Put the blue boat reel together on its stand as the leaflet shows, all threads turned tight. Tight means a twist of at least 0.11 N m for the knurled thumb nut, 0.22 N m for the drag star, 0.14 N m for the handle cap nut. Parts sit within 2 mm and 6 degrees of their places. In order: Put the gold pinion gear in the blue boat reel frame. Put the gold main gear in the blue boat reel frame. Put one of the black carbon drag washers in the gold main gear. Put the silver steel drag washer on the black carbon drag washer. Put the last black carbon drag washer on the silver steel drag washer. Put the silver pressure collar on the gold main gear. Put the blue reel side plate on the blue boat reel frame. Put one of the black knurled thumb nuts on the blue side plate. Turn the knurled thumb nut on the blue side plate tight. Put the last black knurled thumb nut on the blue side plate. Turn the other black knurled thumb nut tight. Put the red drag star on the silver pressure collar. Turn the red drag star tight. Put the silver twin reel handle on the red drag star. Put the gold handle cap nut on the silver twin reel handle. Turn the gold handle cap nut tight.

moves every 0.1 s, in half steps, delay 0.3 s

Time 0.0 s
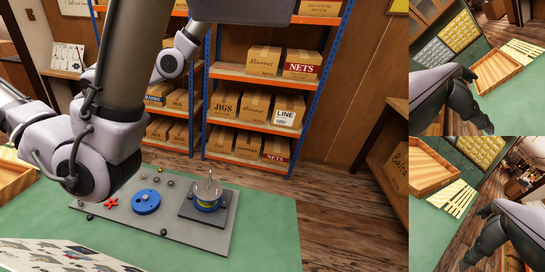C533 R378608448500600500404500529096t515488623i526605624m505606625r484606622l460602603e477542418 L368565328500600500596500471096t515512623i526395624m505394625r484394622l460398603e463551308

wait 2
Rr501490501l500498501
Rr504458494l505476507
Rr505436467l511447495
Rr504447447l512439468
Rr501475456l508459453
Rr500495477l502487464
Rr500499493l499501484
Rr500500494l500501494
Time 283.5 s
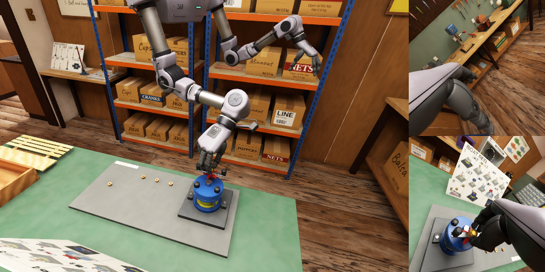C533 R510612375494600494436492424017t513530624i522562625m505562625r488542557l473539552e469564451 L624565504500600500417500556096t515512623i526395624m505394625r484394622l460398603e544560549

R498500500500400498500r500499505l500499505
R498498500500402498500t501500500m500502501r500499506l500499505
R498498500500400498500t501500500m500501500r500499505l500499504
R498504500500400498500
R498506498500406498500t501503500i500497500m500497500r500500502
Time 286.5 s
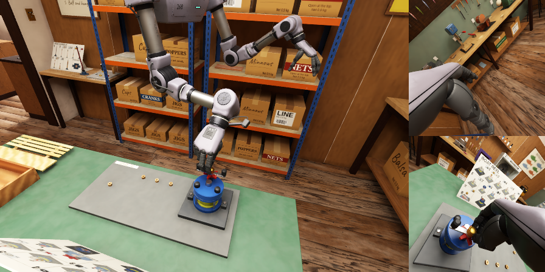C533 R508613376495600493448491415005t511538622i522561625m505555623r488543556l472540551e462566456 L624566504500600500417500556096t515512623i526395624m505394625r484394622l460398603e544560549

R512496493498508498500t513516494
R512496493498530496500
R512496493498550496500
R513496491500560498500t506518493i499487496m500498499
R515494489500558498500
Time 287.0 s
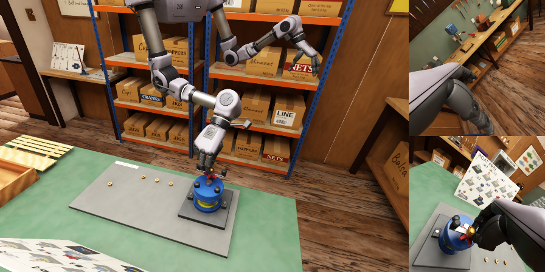C533 R508613376494600493445491417003t511538622i522560625m505551621r488543556l472540551e464566455 L623566504500600500417500556096t515512623i526395624m505394625r484394622l460398603e544560549

R515494487498550500500
R511494489498538500500t507514496m500497500
R511494491500522498500t508512496i499490497m500497500
R509494490t509511497m500498500
Rt509510497i499490497
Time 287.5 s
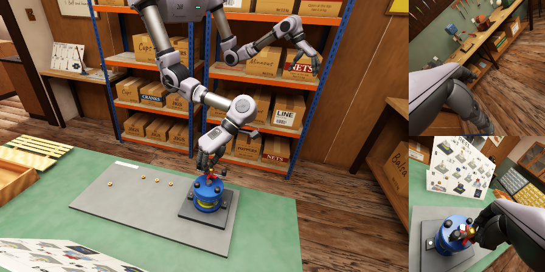C533 R508614377491600496411490455000t508541621i521559625m505552621r488543556l472540551e475562445 L624566504500600500417500556096t515512623i526395624m505394625r484394622l460398603e544560549

Rt509507498i499491497m500499500
Rt507507499i499492498
Rt506502500i500496498m500504501r500499503l500499503
Rt508493501i500503499m500510502r500499506l500499505
Rt507489502i501506500m500513503r500498509l501498508
Rt508489502i501506500m500512503r500498507
Rt506493501m500506501r500499505
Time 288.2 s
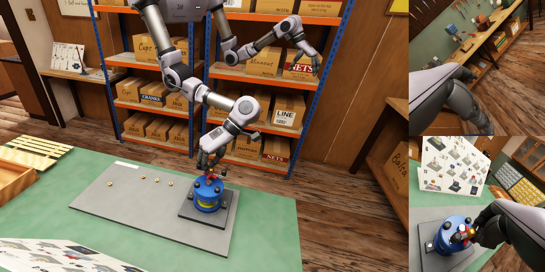C533 R509613376491600497408491461002t507539623i522560626m505553623r488542557l472540552e477560443 L624566504500600500417500556096t515512623i526395624m505394625r484394622l460398603e544560549

Rt503497500i500501500
Rt500500499r500500501
Rt499502500
hold
R500494500t499498501i500503500m500503500
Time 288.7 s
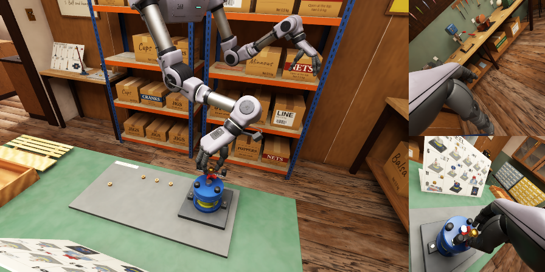C533 R509613375492600497408491461024t516527624i522566626m505566625r489540566l473538559e478560442 L624565504500600500417500556096t515512623i526395624m505394625r484394622l460398603e544560549

R500474500t499494500i501506500m500506500
R498450498500494500500t500490500i501510500m500509500
R491426489500478500500t500488500i501511500m500511500
R479416479500462500500t500488500i501511500m500511500
R464420464502450498500t500490500i501509500m500510500
R453434451502444498500
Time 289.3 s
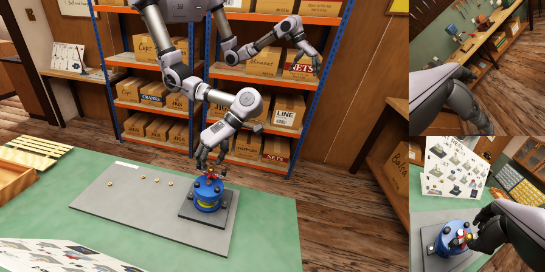C533 R509605375492600497410492457037t515521625i523573626m505573625r489540566l473538559e477560443 L624565504500600500417500556096t515512623i526395624m505394625r484394622l460398603e544560549

R441448439502436498500
R438464434502432500500
R441476439500434500500
R451488447500436498500
R462500460502444498500
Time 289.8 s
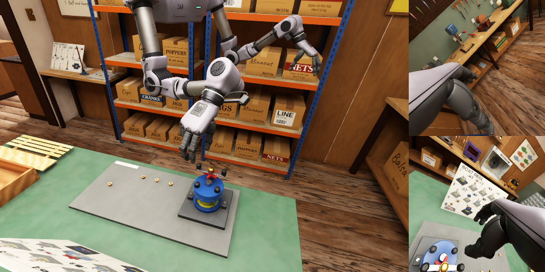C533 R497587362497600496444494418059t515510625i524584626m505584625r489540566l473538559e459565440 L624565504500600500417500556096t515512623i526395624m505394625r484394622l460398603e544560550

R477506477502460498500
R490506491500478498500
hold
hold
hold
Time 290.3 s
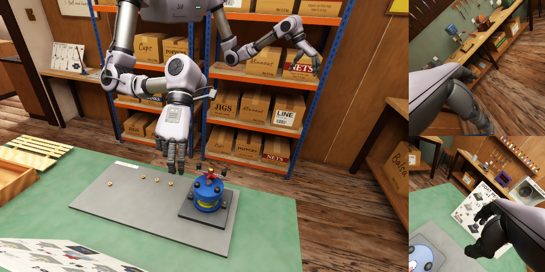C533 R487585351499600496490496401060t515510625i524584626m505584625r489540566l473538559e427559426 L624565504500600500417500556096t515512623i526395624m505394625r484394622l460398603e544560550

hold
hold
hold
hold
hold
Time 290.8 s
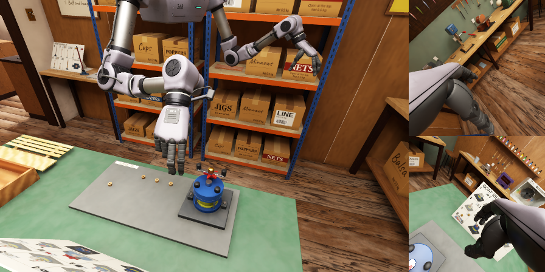C533 R487585351500600495491495401060t515510625i524584626m505584625r489540566l473538559e425558425 L624565504500600500417500556096t515512623i526395624m505394625r484394622l460398603e544560549

hold
hold
hold
hold
hold
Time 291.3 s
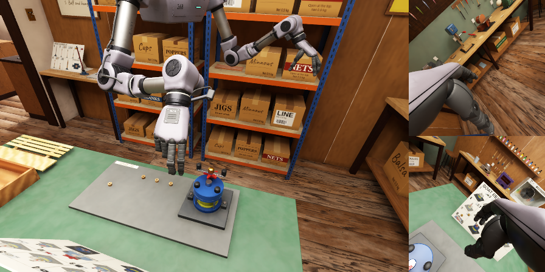C533 R487585351500600495491495401060t515510625i524584626m505584625r489540566l473538559e425558425 L624565504500600500417500556096t515512623i526395624m505394625r484394622l460398603e544560549

done
